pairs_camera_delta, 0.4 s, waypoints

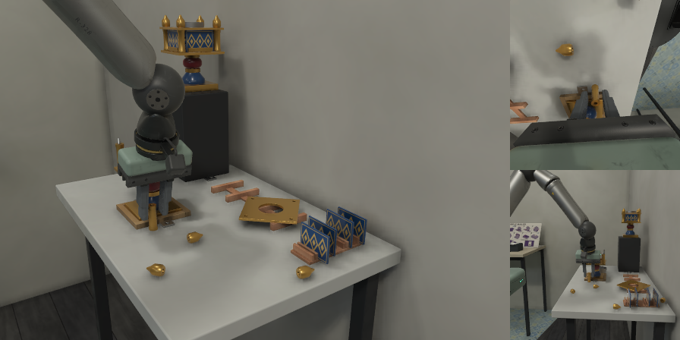R -178 69 773, -15 85 51, -82 18 -54, 26. Base. Camera 357, 1 -95 -32

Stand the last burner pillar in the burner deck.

position x=+0 y=+5 z=+2 | base forward=+0 left=+0 turn_left=+0.0
